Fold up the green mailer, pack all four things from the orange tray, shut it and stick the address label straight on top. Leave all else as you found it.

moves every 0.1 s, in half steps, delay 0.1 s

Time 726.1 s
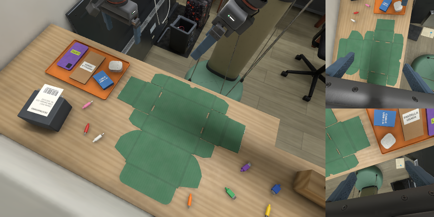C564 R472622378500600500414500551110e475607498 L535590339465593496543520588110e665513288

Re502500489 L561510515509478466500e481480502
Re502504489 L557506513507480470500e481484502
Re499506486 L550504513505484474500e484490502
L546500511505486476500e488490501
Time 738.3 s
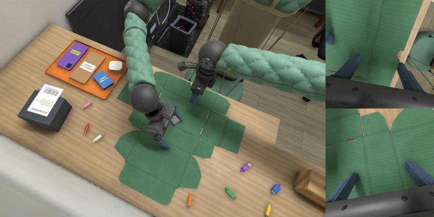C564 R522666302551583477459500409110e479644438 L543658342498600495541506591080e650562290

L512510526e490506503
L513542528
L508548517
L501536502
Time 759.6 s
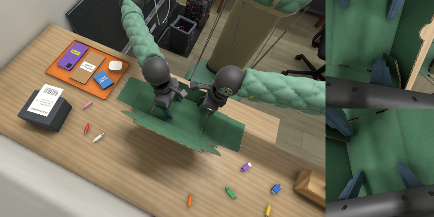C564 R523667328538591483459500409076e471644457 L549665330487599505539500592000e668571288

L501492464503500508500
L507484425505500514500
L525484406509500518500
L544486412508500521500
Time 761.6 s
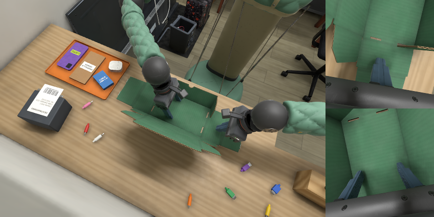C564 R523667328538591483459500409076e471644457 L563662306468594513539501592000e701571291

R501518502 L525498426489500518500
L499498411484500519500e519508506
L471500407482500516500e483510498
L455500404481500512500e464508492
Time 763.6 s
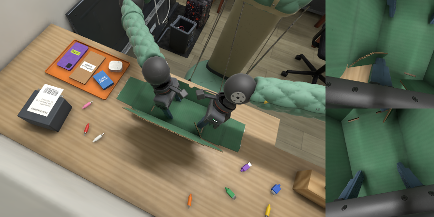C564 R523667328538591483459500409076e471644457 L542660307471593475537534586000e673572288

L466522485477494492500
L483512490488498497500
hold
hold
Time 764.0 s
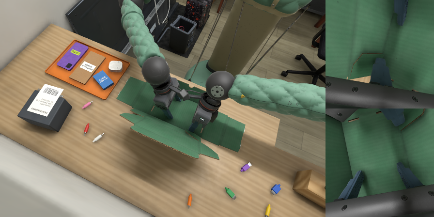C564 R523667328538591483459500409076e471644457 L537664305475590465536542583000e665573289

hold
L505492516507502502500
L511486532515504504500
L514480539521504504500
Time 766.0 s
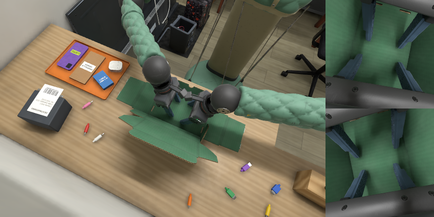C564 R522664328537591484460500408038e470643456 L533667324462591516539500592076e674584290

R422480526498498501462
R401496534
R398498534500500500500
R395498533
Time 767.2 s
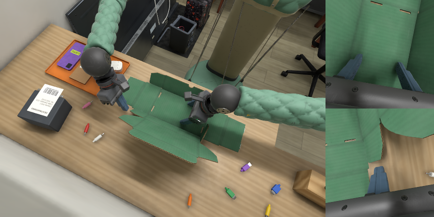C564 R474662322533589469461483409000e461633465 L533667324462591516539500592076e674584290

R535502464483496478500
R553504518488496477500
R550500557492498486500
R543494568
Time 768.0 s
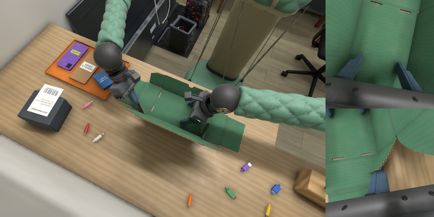C564 R488661328540583462461478411000e463638473 L533667324462591516539500592076e674584290

R562478503510506530500
R563484491507508532500
R556494481503508535500
R544508469498508534500
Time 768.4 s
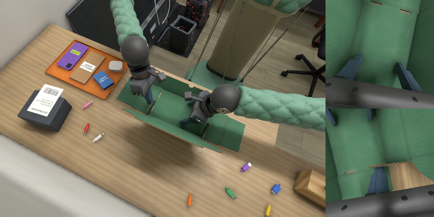C564 R500658329520592465461474411000e462636469 L533667324462591516539500592076e674584290

R534516462495508534500
R522522459490508530500
R517522460488508527500
R511518474490504517500
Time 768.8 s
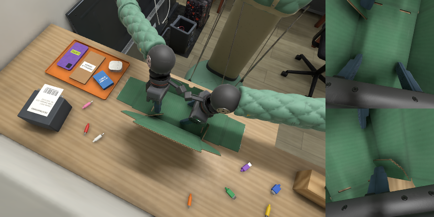C564 R505662321496592460464462415000e466638460 L533667324462591516539500592076e674584290

hold
R500500500
hold
R500498500
hold
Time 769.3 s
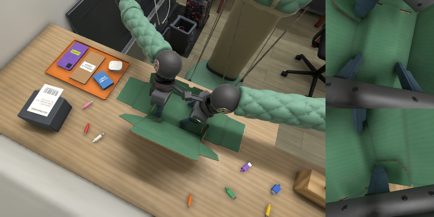C564 R506663319491590458465457417000e468640457 L533667324462591516539500592076e674584290

R500498500
R500498500
hold
R500498500
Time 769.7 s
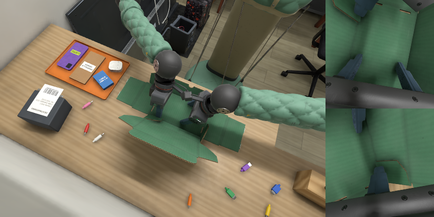C564 R506663318491590458465457417000e468640457 L533667324462591516539500592076e674584290

hold
hold
hold
R502498499
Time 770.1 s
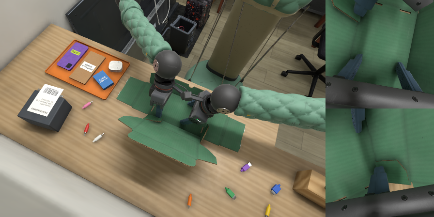C564 R506663318491590458465457417000e468639457 L533667324462591516539500592076e674584290

R501498504502500499500
R502488536508500491500
R502478573517500482500
R495480586523504480500
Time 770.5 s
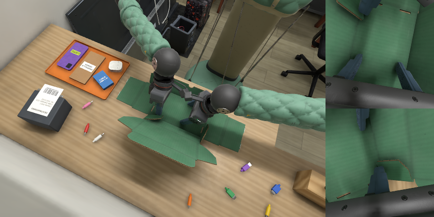C564 R506662325496593463462464415000e466638461 L533667324462591516539500592076e674584290

R489488583527508480500
R479498573528514481500
R471502564525518484500
R453504557523524488500
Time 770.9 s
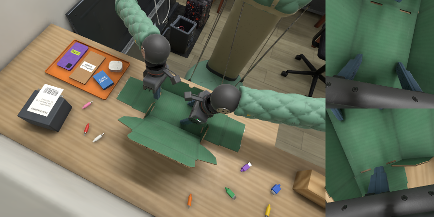C564 R502661340506598480451485414000e462636468 L533667324462591516539500592076e674584290

R439504555522526489500
R430502557520528490500e490492537
R438502561517528490500
R469504573514530492500
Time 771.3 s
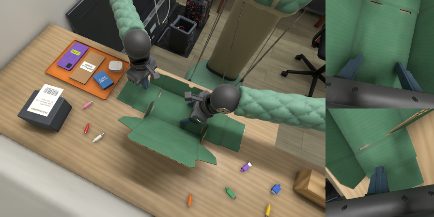C564 R490662350510599490437499422000e460634475 L533667324462591516539500592076e674584290

R507504582509528496500
R536504588506528498500
R553504578504526499500
R574508542504528499500
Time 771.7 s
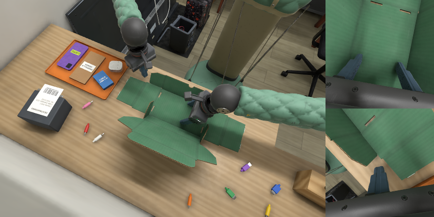C564 R494663369512599494421506439000e459633492 L533667324462591516539500592076e674584290

R581510502504526499500
R549506469503520498500
R507496452503516498500
R477490445503516498500
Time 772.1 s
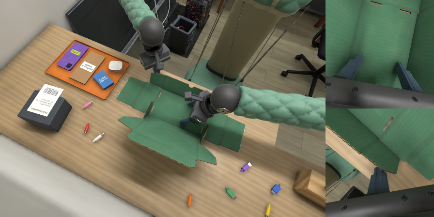C564 R504665366512599494413508451000e463638489 L533667324462591516539500592076e674584290

R474490445502516499500
R479486438502520499500e505502434
R489484431503526500500e495486426
R513484440504528499500e499490428
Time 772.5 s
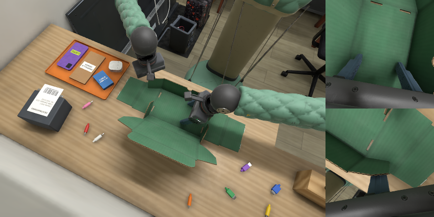C564 R499662352513599495407510465000e464639474 L533667324462591516539500592076e674584290

R535490457504528499500e512504439
R554496462502528499500e511502444
R562500463502530499500e511500444
R559506476503528498500e518512457
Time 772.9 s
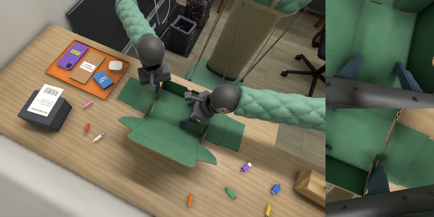C564 R507662344512599494402511485000e465638464 L533667324462591516539500592076e674584290

R552512489503528498500
R538514504503528498500
R528514514504530499500
R516510515504530499500e501504504
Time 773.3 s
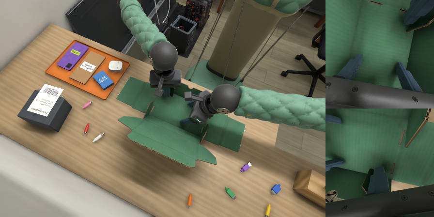C564 R516665343513599495401513506000e469643461 L533667324462591516539500592076e674584290

R508498507503528498500e486482498
R493464488503526498500e479468478
R480428470502526499500e468444457
R471408467502526499500e454422452
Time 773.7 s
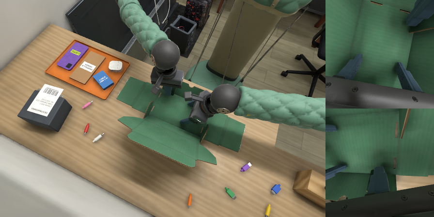C564 R516661342513599495404514523000e467639460 L533667324462591516539500592076e674584290

R462408479504524499518e452418466
R439430495504518499500e463438490
R418458511504512502538
R404486522502506503500
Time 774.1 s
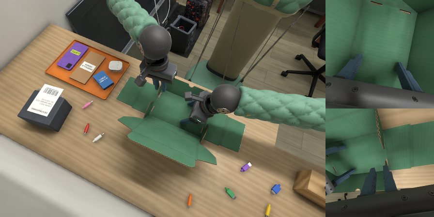C564 R503645339511599496409512539037e456623457 L533667324462591516539500592076e674584290

R404500525501502504514
R407522529501500504500
R417542532501498504513
R422554533501498504500
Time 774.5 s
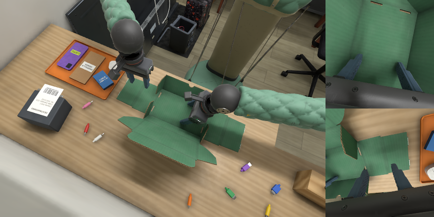C564 R484649345509600496409510539064e452619468 L533667324462591516539500592076e674584290

R429556533501500504500
R457536519
R486512508501500502500
hold
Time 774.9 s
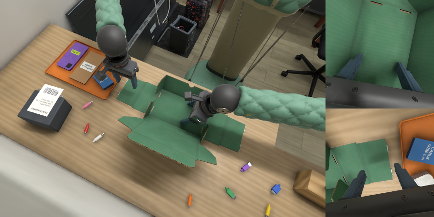C564 R473657349508600497408508539064e451619475 L533667324462591516539500592076e674584290

hold
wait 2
R503496500
R504496499
hold
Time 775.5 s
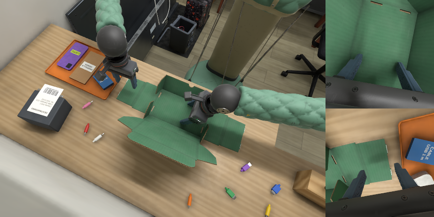C564 R474657349507600497408508539064e451619475 L533667324462591516539500592076e674584290

hold
hold
R506532501
R509562498
R510562500
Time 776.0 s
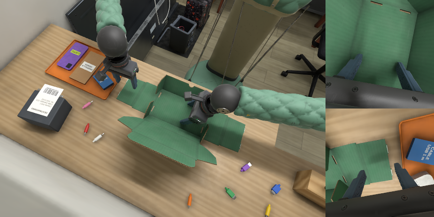C564 R474658349507600497408508539064e451619475 L533667324462591516539500592076e674584290

R506532498
R507514500
R510506497
R516502495
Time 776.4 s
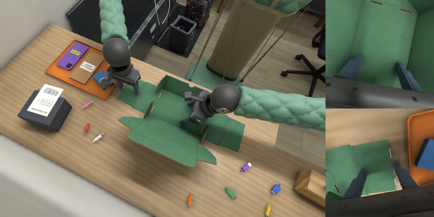C564 R475668349507600497408508539064e453623475 L533667324462591516539500592076e674584290

R524500492
R520494493
R516484495
R516472495
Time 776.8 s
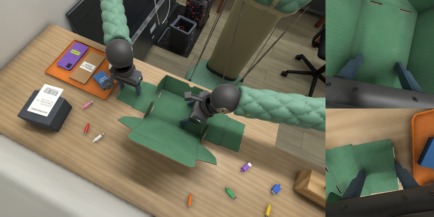C564 R476668348506600498408506540067e453623474 L533667324462591516539500592076e674584290

R521464494
R526460491e499492478
R533456488
R542454483
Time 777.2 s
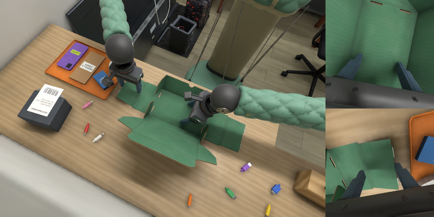C564 R478661348505600498408506540067e453621472 L533667323463591516539500592076e674584290

R542456483498500494460
R500462503494498489460
R444466525494500485460
R414496539490500480460
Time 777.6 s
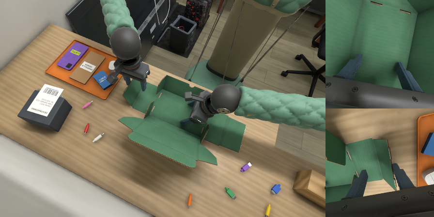C564 R483653345508600497408508539046e452620469 L534667323462591516539500592076e674584290

R425536536490500477475
R449572525493500480500
R476582511494500485500
R497564502493500488500
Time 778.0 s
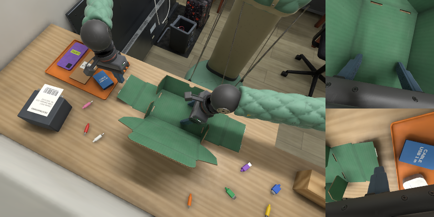C564 R467658352522597491411524538000e451619482 L534667323462591516539500592076e674584290

R508528497492500486500
R517502492489500478500
R522492493487500470500
R527480490487500470500
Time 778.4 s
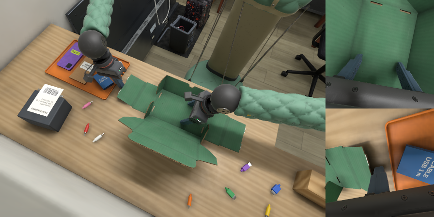C564 R468667352536592485415539536000e454624487 L534667323462591516539500592076e674584290

R533474488488500474500
R544480482492500483500
R548488481
R547494480501500502500
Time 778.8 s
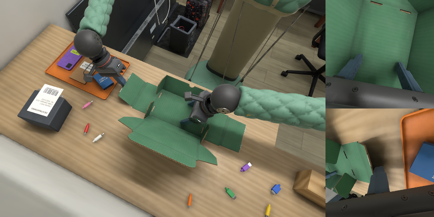C564 R474663349549584479422554533000e455627487 L534667323463591516539500592076e674584290

R542496483502500509500
R536492478499500518500
R534482472492500526512e495494474
R530472467481502532500
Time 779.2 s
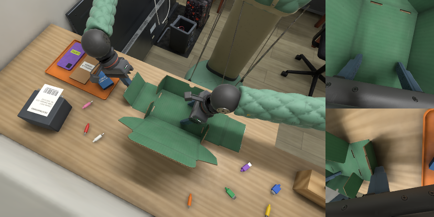C564 R480660346542588479418547533000e455626482 L534667323463591516539500592076e674584290

R520464473475502534536
R513460480474504529500
R512462483473504528535 L500518503
R515470484472504523500
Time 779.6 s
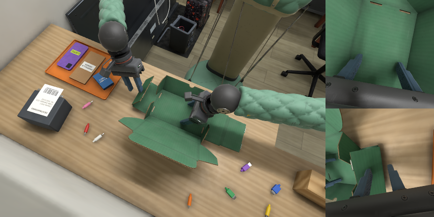C564 R484653340522591464410533529046e454625484 L534667323462591516539500592076e674584290

R520476480472502519529
R526482475471500514500
R534488472473498508511
R544496472481498504500
